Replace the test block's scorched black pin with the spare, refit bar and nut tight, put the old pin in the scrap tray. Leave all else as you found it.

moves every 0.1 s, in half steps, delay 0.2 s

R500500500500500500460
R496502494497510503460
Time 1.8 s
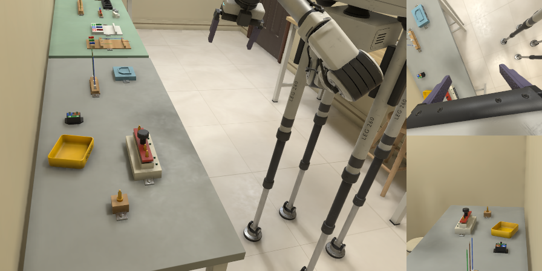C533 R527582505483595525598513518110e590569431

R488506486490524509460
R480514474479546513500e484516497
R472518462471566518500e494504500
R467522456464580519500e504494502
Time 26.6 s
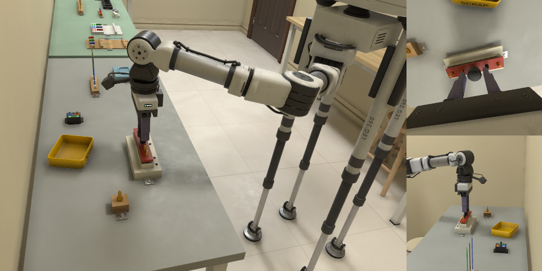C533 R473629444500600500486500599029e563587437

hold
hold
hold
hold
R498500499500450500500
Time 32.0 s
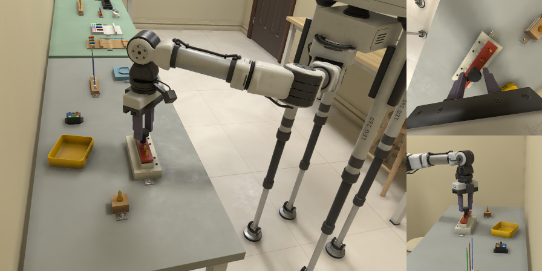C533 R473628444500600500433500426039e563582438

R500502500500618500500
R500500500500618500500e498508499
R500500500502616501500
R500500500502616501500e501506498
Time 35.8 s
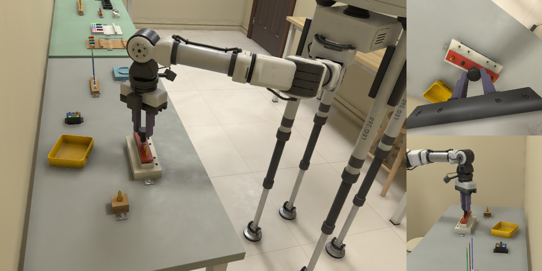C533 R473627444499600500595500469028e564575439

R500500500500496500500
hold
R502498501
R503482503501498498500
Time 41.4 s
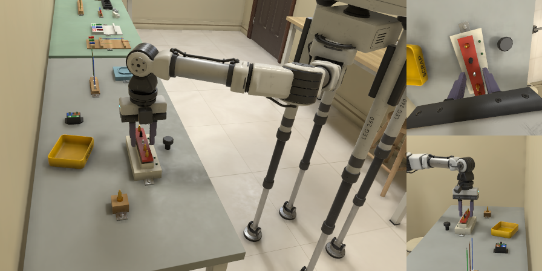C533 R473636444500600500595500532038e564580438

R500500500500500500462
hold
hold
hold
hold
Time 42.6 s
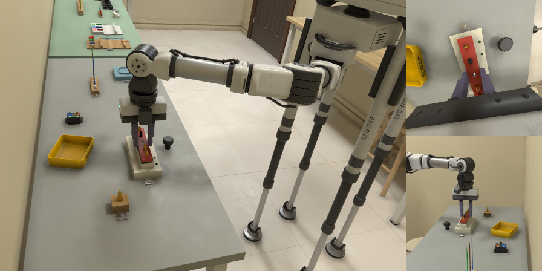C533 R473633444500600500595500532027e564578438

R443466502
R413488500
R412524504
R429554503
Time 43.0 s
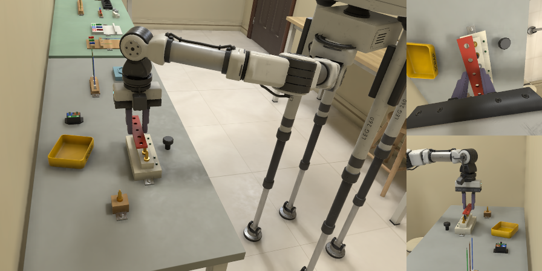C533 R464626444500600501595500532027e552577447

R459576500
R480584500e489538506
R494572500e500530496
R500552500e505520493
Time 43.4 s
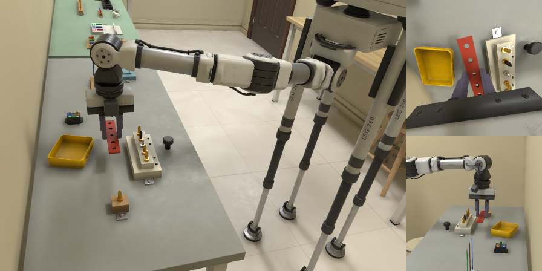C533 R452640445500600500595500532027e542586454

R500534500e504514495
R500518500
R500510500
R501506498500500500513
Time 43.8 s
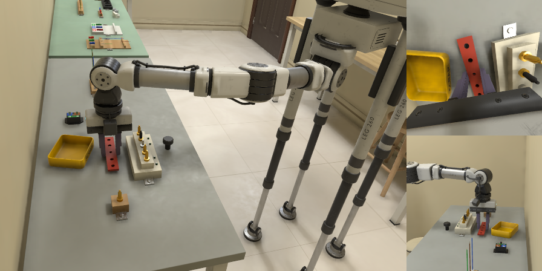C533 R451648445500600500595500532027e542589454

hold
R500500500
hold
hold
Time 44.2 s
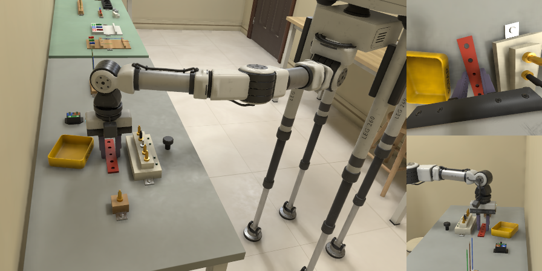C533 R452649445500600500595500532040e542590454

hold
R500480500
R500458500499498502500
R504430502498490504500
R509412504498474506477
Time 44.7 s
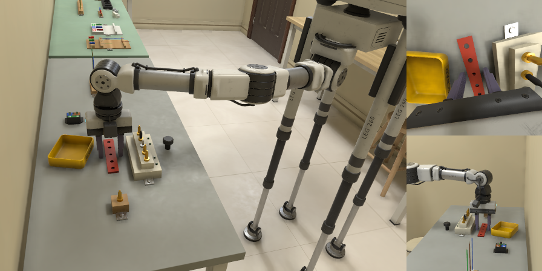C533 R451645445500600500595500532040e542588453

R518416508497450512500e541444474
R529438512497426516500e562444461
R533464514500416520500e571456456
R531482513501418522500e565466460
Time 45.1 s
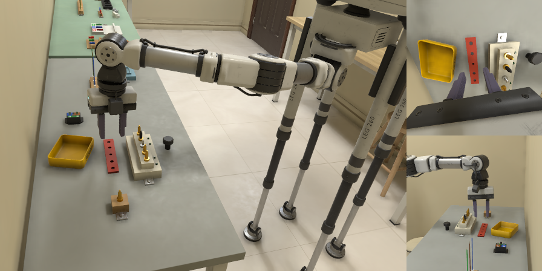C533 R455628446492600496577509563027e551577448

R522494509502440516500e545478476
R513498505503466508500e524488489
R507502503504480506500e516490494
R506506511502484505500e511456511
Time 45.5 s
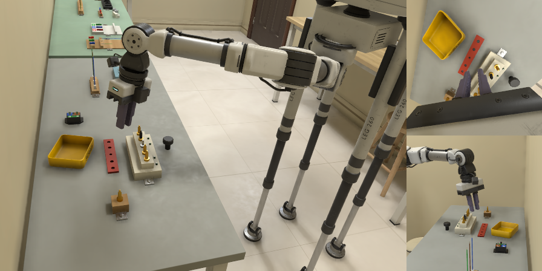C533 R460625448482598492541515590017e561571442

R508506512503484503500e508396547
R507498499502484505500e506392557
R505492489500488504500e507440535
R502498494502494501500e502482512
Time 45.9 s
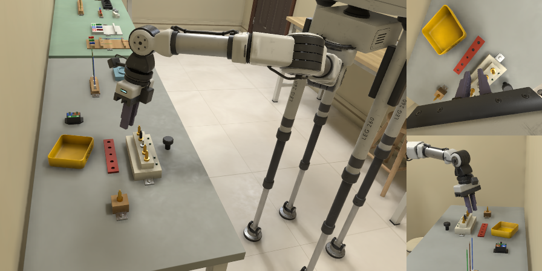C533 R461626450479597491529515595017e563555449

hold
hold
hold
hold
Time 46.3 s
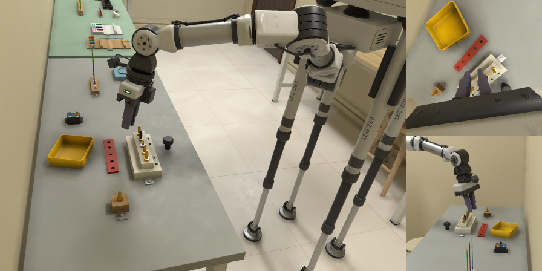C533 R462625449479597491526514595017e564553451

R500498500496522498500e504516486
R501496503490546498500e509536469
R504498502484570496500e512560455
R503498503479588493500e510582450
R504498502476596494500e507568462
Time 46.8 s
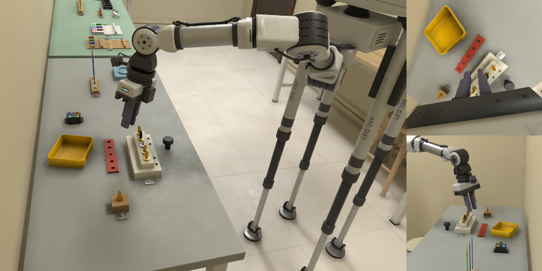C533 R462625449478597491547519586017e565560445

R504498502476598494500
R506498502475600492500
R506498502475600492500e508508492
R504500502475600492500
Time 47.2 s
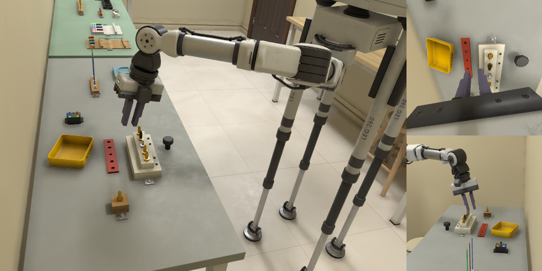C533 R463625450476596489595526520017e567570439

R504498502473600491500e509504495
R506500502473598491500
R505500504473598491500e507506494
R503500503472600490500
